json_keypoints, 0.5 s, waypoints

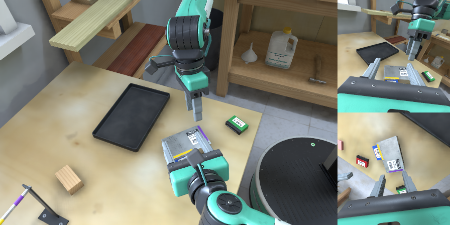R 608 7 956, -3 24 -97, 12 -96 -24, 44. L 661 120 985, 12 -96 -26, -99 -12 0, 69. Camera 721 464 1485, -7 -66 -75, -98 18 -7
{"right": {"points": [610.9, -21.7, 1072.8, 603.8, 38.1, 964.2, 611.6, -23.4, 948.6]}, "left": {"points": [647.0, 235.6, 1015.7, 617.3, 115.0, 985.1, 705.3, 126.0, 984.9]}}

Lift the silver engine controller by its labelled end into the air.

{"right": {"points": [599.9, 27.2, 1037.3, 586.1, 86.2, 917.6, 613.2, -30.3, 916.9]}, "left": {"points": [643.8, 262.6, 1022.6, 614.1, 142.0, 992.1, 702.0, 153.0, 991.8]}}
